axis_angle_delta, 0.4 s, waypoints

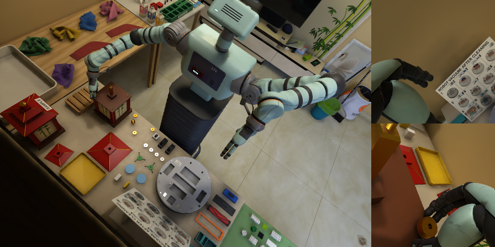R 369 -474 195, 0 -1 -100, 83 56 -1, 33, tips 13 16 104, 20 62 106, 6 62 105. L 364 292 641, 1 0 -100, -100 -1 -1, 81, tips 13 10 103, 18 -89 104, 3 -90 105. Base. Camera 816 234 1320, -51 -15 -85, -59 77 22

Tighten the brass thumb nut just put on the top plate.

right position: 0.2 0.1 0.1; rotation: 0.01 0.00 1.00 49.6; gripper: 3.3; thumb: 0.0 0.0 0.0; index: 0.0 0.0 0.0; middle: 0.0 0.0 0.0
left position: 0.1 0.0 0.0
base: 0.0 0.0 0.0
